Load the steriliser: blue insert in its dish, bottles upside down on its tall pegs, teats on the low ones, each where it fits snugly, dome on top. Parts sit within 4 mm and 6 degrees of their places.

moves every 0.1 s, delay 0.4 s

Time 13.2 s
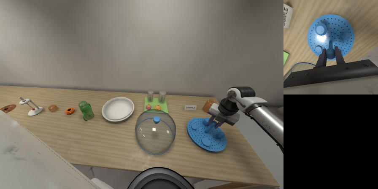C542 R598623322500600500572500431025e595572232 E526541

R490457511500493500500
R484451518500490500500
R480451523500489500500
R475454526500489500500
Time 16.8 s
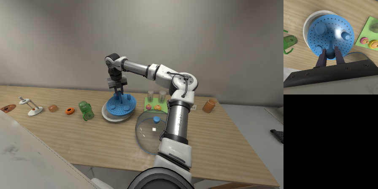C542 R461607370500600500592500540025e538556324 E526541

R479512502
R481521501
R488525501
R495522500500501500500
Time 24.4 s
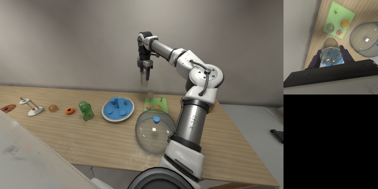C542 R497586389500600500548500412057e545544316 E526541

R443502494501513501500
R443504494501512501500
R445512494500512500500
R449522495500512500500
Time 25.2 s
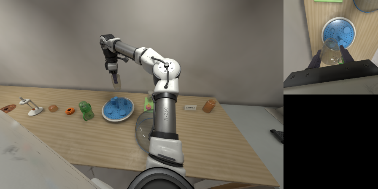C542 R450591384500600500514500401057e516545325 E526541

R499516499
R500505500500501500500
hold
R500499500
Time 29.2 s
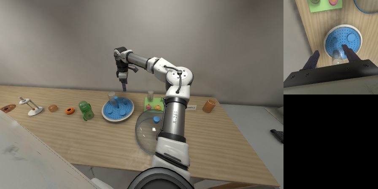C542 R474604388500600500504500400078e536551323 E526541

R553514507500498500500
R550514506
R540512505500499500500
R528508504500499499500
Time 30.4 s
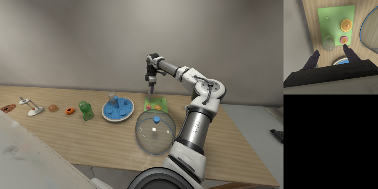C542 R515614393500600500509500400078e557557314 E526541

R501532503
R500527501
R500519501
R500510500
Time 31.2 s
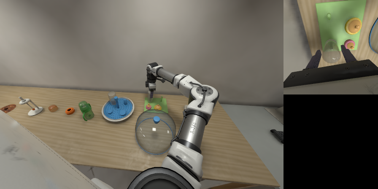C542 R516630396500600500509500400065e557565316 E526541

hold
hold
hold
hold
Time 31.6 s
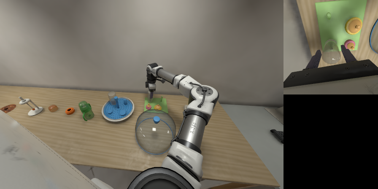C542 R516630396500600500509500400065e557565316 E526541

hold
R500495500
R500486500
R500474500
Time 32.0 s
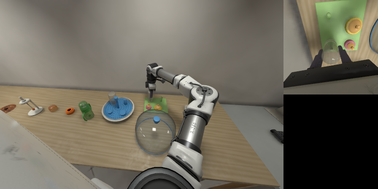C542 R516630396500600500509500400048e557565316 E526541

R500462500
R497458499
R490461498
R478471494
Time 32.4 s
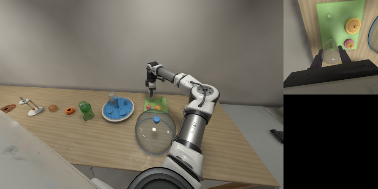C542 R516624395500600500509500400047e557563316 E526541

R463480490
R453489487
R449494486
R448498486
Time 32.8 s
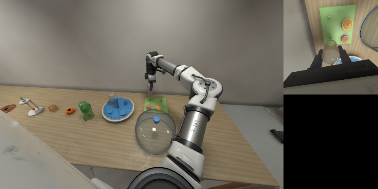C542 R511609394500600500509500400047e554555315 E526541

R448501486
R448503486500500501500
R450504486
R456504488
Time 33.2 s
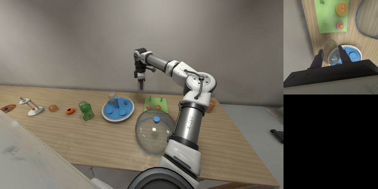C542 R491606389501600500509500400047e547552319 E526541

R467503491
R480502495
R491501498
hold
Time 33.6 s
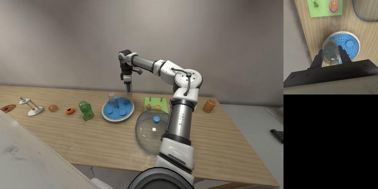C542 R471607383500600500509500400047e537552323 E526541

hold
hold
R501510500
R501521500
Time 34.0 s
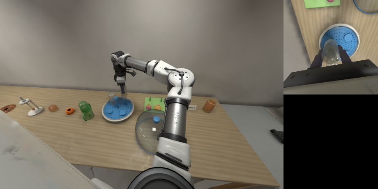C542 R465608382500600500509500400047e534552324 E526541

R501528500
R500530500
R500529500
R500535500e501512503
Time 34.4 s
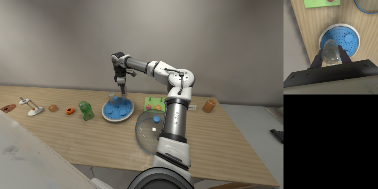C542 R466612382500600500509500400047e535554325 E526541

R500533500
R500526500
hold
R501508501
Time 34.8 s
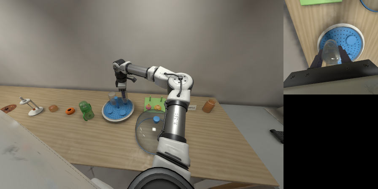C542 R465622382500600501509501400047e535558326 E526541

R501505501
R501502500
R501501500
hold
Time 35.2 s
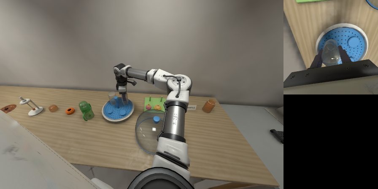C542 R465625382500600500509500400048e535560326 E526541

hold
R500501500500500499530
R500500500
hold
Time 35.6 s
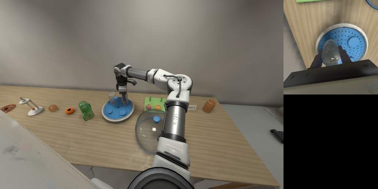C542 R465625382499600500509500400047e536559326 E526541

R501499500
R500498500
R500495501
R500486500
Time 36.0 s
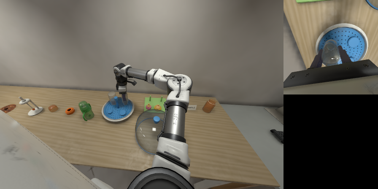C542 R465625381500600500509500400058e535559326 E526541

R501475500500499500500
R504465499500498500500
R510462499499496501500
R527471497499495500500
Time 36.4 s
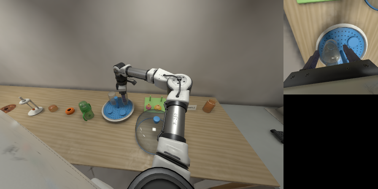C542 R465623382500600500509500400077e535558325 E526541

R542484494500495500500
R551499493500495500500
R553511493500495500500
R550523493500495500500
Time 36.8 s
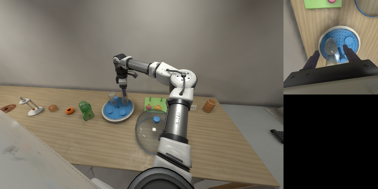C542 R471609381500600500514500401077e539552322 E526541

R547531494500495500500
R544535494499495499500
R541535494499495499500
R532529495500496500500
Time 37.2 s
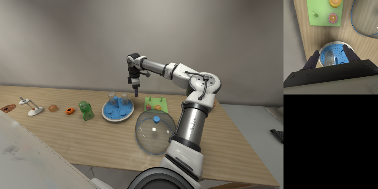C542 R492612378500600500521501402077e555553314 E526541

R523521497500497500500
R512511499
hold
hold
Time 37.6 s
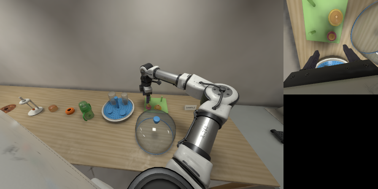C542 R509626376500600500528500404077e566560307 E526541

hold
R500512500500500500482
R500524501
R500533501
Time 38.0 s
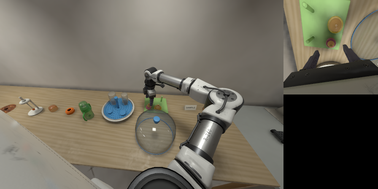C542 R512629375500600500529500404077e568561306 E526541

R500535501
R500530500
R500520500
R500510500
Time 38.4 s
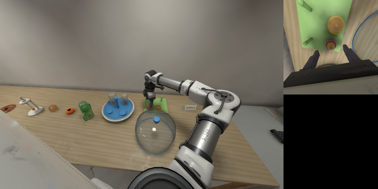C542 R512637376500600499529500404069e568566307 E526541

hold
hold
hold
R500500500500500500479
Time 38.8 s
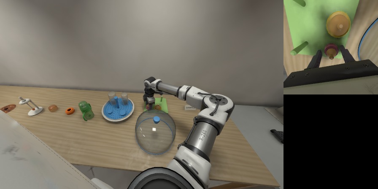C542 R512646376500600500529500404059e568570308 E526541

hold
hold
hold
hold
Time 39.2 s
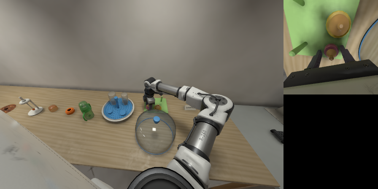C542 R512646376500600500529500404059e568570308 E526541

hold
R500494500
R500485500
R494475496500498500500
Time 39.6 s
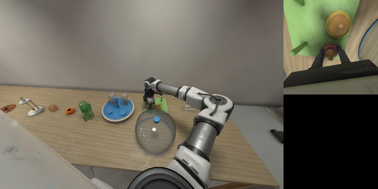C542 R512646376500600500529500404043e568570308 E526541

R483469490500495500500
R471469483500493500500
R461475477500492500500
R455482474500491500500
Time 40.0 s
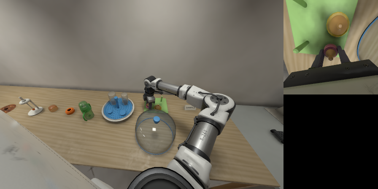C542 R511641375500600500530500405043e568567308 E526541

R452487473500491500500
R451490474500492500500
R450492476500492500500
R448494478499491501500
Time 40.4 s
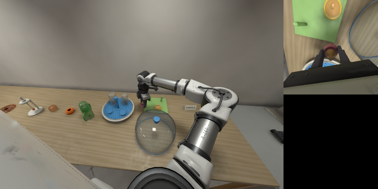C542 R496630366500600500541500409043e564561309 E526541

R447496481499491501500
R446499487500492500500
R445502494500492500500
R447507503500492500500
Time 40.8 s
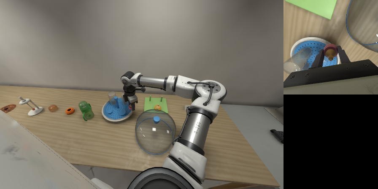C542 R475626356500600500552500414043e555558316 E526541

R450512512500492501500
R459514516500493501500
R470512516501494500500
R483507512501496500500
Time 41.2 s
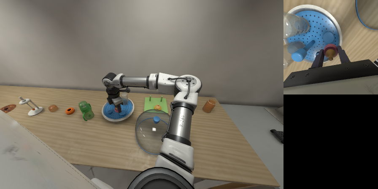C542 R453627353501600500562499421043e537559325 E526541

R493503506
hold
hold
hold
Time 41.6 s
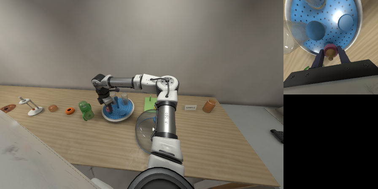C542 R439632359501600500568499427043e523564330 E526541

R501508500
R502516500
R501519500
R501516500
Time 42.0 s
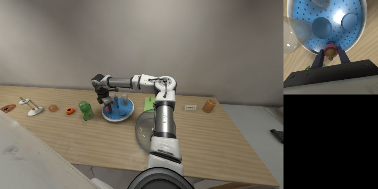C542 R439632360500600500568500427043e523564330 E526541

R500513500
R500510500
R500506500
hold
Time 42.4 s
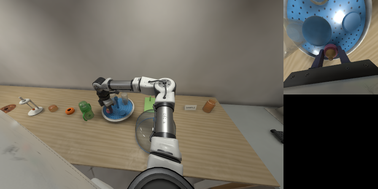C542 R439639360500600500568500427043e523567331 E526541

hold
R500500500500500500535
hold
R500499500
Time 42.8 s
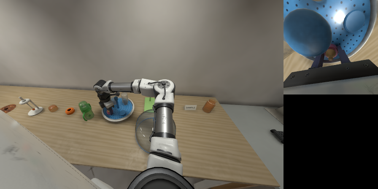C542 R439641360500600500568500427043e523568331 E526541

R500498500
hold
R500496500
R500486500
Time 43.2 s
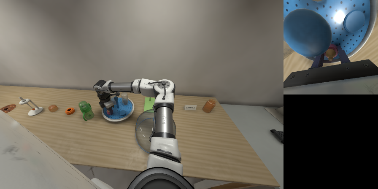C542 R439641360500600500568500427047e523568331 E526541

R500474500
R502460500500501500500
R506450501
R515447503500501500500
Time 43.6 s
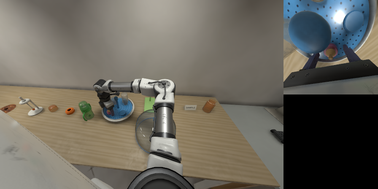C542 R439639360500600500568500427078e523567331 E526541

R526451504500502500500
R538461505
R547470506499501500500
R553482508499502500500
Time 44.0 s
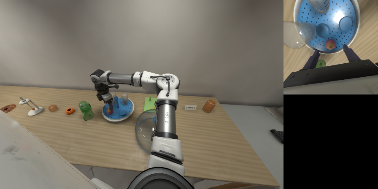C542 R442620360500600500568500426078e526558328 E526541

R556491508
R557500509500501500500
R556506508500501500500
R556511508500502499500
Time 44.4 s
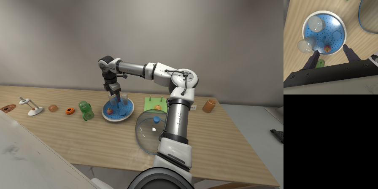C542 R461606363500600500566500424078e540552322 E526541

R555515508500502499500
R554519508
R553522508500502500500
R552525507
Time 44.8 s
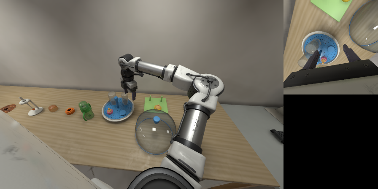C542 R484608366500600500564500423078e557554313 E526541

R552526507
R551526507500501499500
R548525507500502499500
R539520505
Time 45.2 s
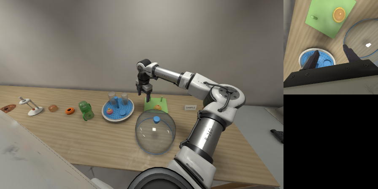C542 R507617369500600500562500422078e569559304 E526541

R528514503500501500500
R514507502
R504502501
hold
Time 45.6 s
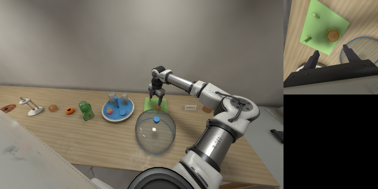C542 R526627372500600500561500421078e576565298 E526541

hold
hold
R500511501500500500496
R500524501
